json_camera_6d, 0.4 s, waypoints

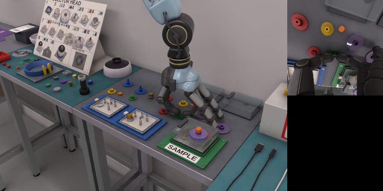R 121 62 923, 9 86 49, 88 16 -45, 6, tips 0 -16 158, 30 115 165, 0 13 160, -30 115 164. Camera 1348, -5 -85 -52
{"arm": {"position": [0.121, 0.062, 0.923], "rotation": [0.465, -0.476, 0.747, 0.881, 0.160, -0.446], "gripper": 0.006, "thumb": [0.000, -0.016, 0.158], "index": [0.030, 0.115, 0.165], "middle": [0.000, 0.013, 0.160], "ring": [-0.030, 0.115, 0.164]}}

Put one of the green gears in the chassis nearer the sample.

{"arm": {"position": [0.121, 0.058, 0.921], "rotation": [0.465, -0.476, 0.747, 0.881, 0.160, -0.446], "gripper": 0.000, "thumb": [0.000, -0.011, 0.156], "index": [0.030, 0.102, 0.173], "middle": [0.000, 0.005, 0.156], "ring": [-0.030, 0.102, 0.173]}}
